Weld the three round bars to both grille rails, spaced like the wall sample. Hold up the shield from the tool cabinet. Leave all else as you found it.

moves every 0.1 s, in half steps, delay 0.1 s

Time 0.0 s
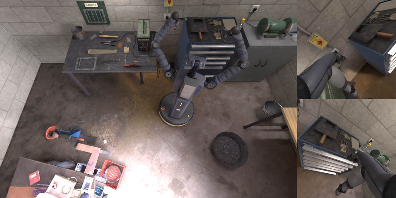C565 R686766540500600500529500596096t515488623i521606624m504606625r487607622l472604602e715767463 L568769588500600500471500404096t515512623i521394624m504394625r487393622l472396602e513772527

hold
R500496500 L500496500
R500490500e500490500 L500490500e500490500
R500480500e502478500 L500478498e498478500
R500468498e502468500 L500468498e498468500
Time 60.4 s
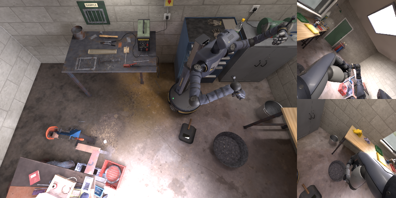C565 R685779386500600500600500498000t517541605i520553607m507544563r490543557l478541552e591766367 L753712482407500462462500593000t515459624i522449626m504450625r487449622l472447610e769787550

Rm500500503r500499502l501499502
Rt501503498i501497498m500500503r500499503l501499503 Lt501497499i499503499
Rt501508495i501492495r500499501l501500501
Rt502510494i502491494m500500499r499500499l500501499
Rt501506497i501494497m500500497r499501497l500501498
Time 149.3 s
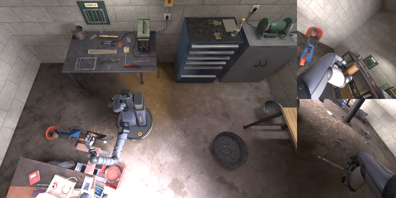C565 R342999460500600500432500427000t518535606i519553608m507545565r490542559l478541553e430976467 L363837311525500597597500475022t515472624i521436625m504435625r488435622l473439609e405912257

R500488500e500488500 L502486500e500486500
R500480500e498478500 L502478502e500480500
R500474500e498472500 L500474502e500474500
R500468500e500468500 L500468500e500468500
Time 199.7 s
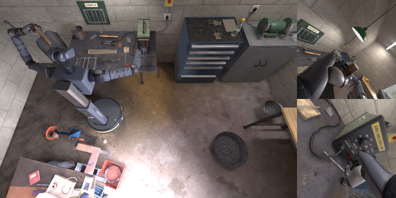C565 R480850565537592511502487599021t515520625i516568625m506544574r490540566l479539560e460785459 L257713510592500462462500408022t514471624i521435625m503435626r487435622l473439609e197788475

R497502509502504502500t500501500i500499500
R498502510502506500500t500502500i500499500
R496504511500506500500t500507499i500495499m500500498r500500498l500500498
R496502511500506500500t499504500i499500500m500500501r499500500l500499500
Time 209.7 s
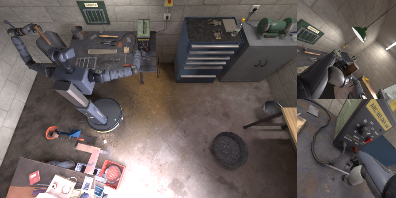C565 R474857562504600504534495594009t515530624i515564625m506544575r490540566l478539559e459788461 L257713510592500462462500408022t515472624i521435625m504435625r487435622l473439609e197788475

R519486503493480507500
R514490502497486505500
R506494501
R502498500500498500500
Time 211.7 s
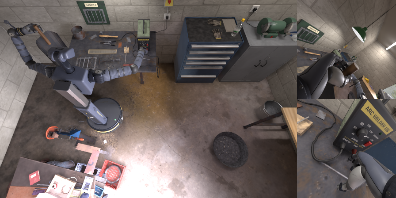C565 R478854563500600500522500597049t515504623i515591625m506544575r490540566l478539559e458788463 L257713510592500462462500408022t515472624i521435625m504435625r487435622l473439609e197788475

R500504498t501512484i501487483
R500504498t501510487i501489487
Rt501512492i501490493
R500504500t501510497i501490498
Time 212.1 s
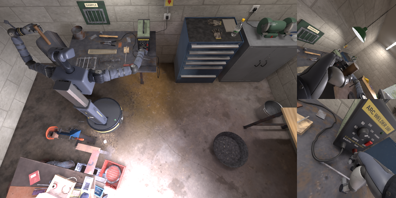C565 R478855563500600500522500597029t517516608i516576608m506544575r490540566l478539559e458788463 L257713510592500462462500408022t515472624i521435625m504435625r487435622l473439609e197788475

R500506500t500508499i500497499
R500506500t499501499i500499499m500500498r500500498l501500499
R502506500t499497500i500497500m500500499r499500500l501500501
R500506498t501502500
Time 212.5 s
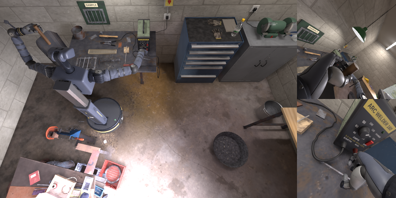C565 R478856563500600500522500597018t516524606i517570607m506544574r490540565l479539559e458789463 L257713510592500462462500408022t515472624i521435625m504435625r487435622l473439609e197788475

R500506498t501503500i501496500m500500501r500500501l500500501
R500506500t501504500
R500506500t500503500i500498500
R500506500t500500499r500500499l500500499
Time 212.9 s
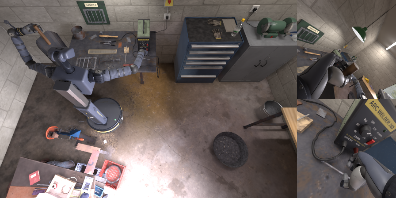C565 R478858563500600500523500597013t517527606i518566607m506544574r490540566l479539560e457790463 L257713510592500462462500408022t515472624i521435625m504435625r487435622l473439609e197788475

R500506500t500501499i500497499m500500497r500500497l500500497
R500506500t500499500i500499500m500499500r500501500l501500500
R500508500t500502500i500498500m500500499r500501499l501500500
R500508500t500500501i500500501m500500501r500500501l500500501
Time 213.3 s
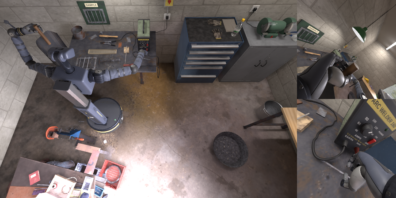C565 R478859563500600500523500597011t517528606i518564607m506543573r490540565l479539559e457790464 L257713510592500462462500408022t515472624i521435625m504435625r487435622l473439609e197788475

R500508498t500501501i500501501m500500501l500500501
R502508498
R502510498i500501500
R500510500
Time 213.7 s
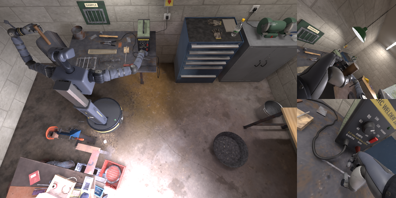C565 R478861563500600500522500597010t517529607i518565608m506543574r490540566l479539560e457791464 L257713510592500462462500408022t515472624i521435625m504435625r487435622l473439609e197788475

R500510500
R500512500e497500507
R500516500e497500507
R500518500500502500500 Lt503464484i499522491m501511496r500506498
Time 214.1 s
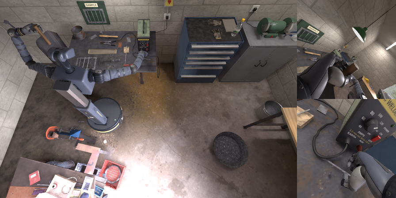C565 R478864563500600500522500597010t517529607i518565608m506543574r490540566l479539560e456791465 L257713510592500462462500408022t515472624i521435625m504435625r487435622l473439609e197788475

R502520500
R502520500
R500520498
R500512498
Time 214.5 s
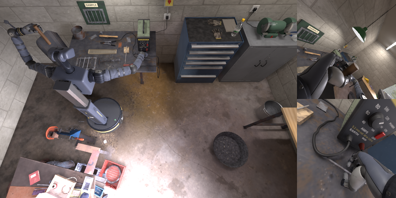C565 R478869563500600500523500597010t517529607i518565608m506543574r490540566l479539560e455794466 L257713510592500462462500408022t515472624i521435625m505435625r487436622l473439609e197788475

hold
hold
Rt500504500i500496500
Rt500505500
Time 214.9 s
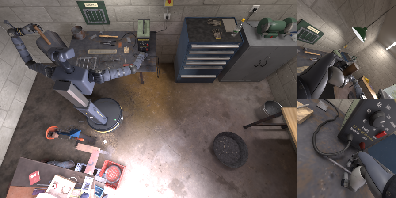C565 R478869563500600500523500597009t517530606i518564607m506543574r490540566l479539560e455794466 L257713510592500462462500408022t515472624i521435625m505435625r487436622l473439609e197788475

Ri500495501
Ri500496501
Ri500495500
Rt500502500i500495500
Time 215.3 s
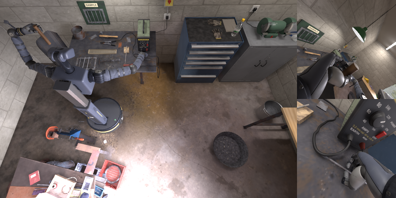C565 R478869563500600501523499597002t517534607i518558608m506543574r490540566l479539560e455794466 L257713510592500462462500408022t515472624i521435625m505435625r487436622l473439609e197788475

Rt500503500i500495500
Ri500496500
Rt500499500i500500501
Rt501501498i501498498m500500499r500500499l500500499
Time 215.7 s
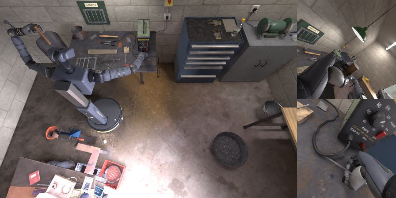C565 R478869563500600501523499597000t517536607i519555608m507543574r490540566l479539560e455794466 L257713510592500462462500408022t515472624i521435625m505435625r487436622l473439609e197788475

Rm500500497r500500497l500500497
Rt500503499i500497499
Rm500500497r500500497l501500497
Rm500500497r500500497
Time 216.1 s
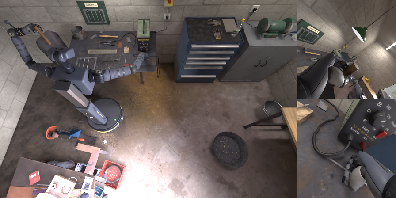C565 R478869563500600501523500597000t517536606i519554607m507543571r490540563l479539557e455794466 L257713510592500462462500408022t515472624i521435625m505435625r487436622l473439609e197788475

Rm500500497l500501498
R504504497m500500497r500501498
R514504496
R523502492
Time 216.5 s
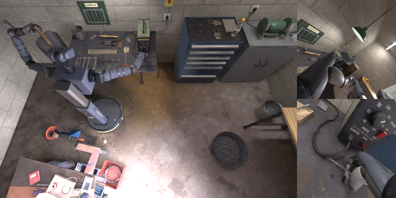C565 R478869563500600501523499597000t517536606i519554607m507543567r490540560l479540554e455794466 L257713510592500462462500408022t515472624i521435625m505435625r487436622l473439609e197788475

R529502491m500501499r499501499l500501499
R531502489
R528502484
R525502478
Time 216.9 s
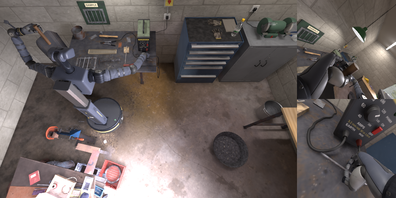C565 R484869561500600500523500597000t517536606i519554607m507544566r490541559l478541554e455794466 L257713510592500462462500408022t515472624i521435625m505435625r487436622l473439609e197788475

R522502474
R518502475
R512502484
hold
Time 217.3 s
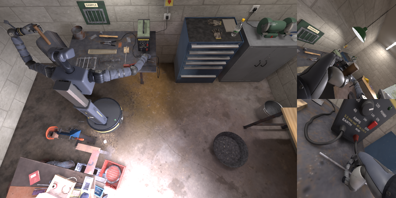C565 R488869556500600500523500597000t517536606i519554607m507544566r490541559l478541554e456794463 L257713510592500462462500408022t515472624i521435625m505435625r487436622l473439609e197788475

hold
hold
R500494498 Lt505464484
R500484498
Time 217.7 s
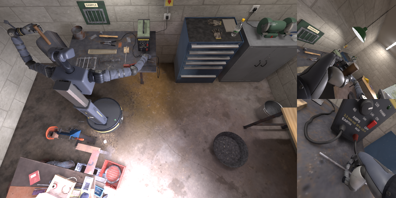C565 R488869556500600500523500597000t517536606i519554608m507544566r490541559l478541554e457794462 L257713510592500462462500408022t515472624i521435625m505435625r487436622l473439609e197788475

R500472500
R498460498
R491438495t501503499i501496499
R482418491500498500500
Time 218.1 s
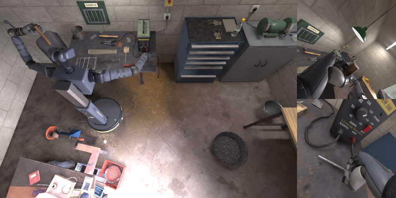C565 R487862556500600500523500597000t517536606i519554608m507544566r490541559l478541554e458791460 L257713510592500462462500408022t516472624i521435625m505435625r487436622l473439609e197788475

R472404488500496500500e521454464
R459406486500492502500e519454465
R435428488499480504500e512472472
R413456489499470506500e507490481
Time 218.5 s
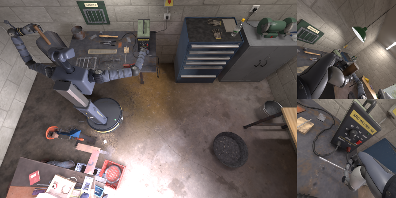C565 R480843553500600500519500598000t518536607i519553609m507544566r490541559l478541554e463782453 L257713510592500461461500408022t516472624i521435625m505435625r487436622l473439609e197788475

R404480493499464508500e504492485
R404494493499464508500
R402498495499464508500
R400498495499462508500
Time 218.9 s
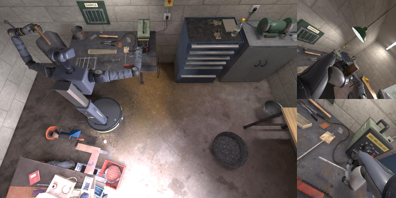C565 R459839552495600499493501600000t518536607i519553609m507544566r490541559l478541554e464780449 L257713510592500461461500408022t516472624i521435625m505435625r487436622l473439609e197788475

R400498495499462508500
R402498495499462508500
R402498493501462508500
R402498493501464506500
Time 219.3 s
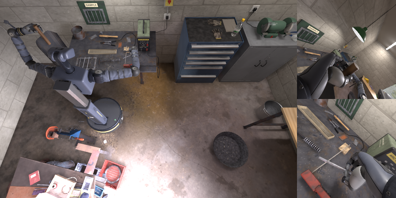C565 R437838551490599497465500594000t518536607i519553609m507544566r490541559l478541554e463782452 L257713510592500462462500408022t516472624i521435625m505435625r487436622l473439609e197788475

R404498493499464506500
R402498495499462508500e487510534
R402498495499462508500i500497497e484508541
R402498495499464506500
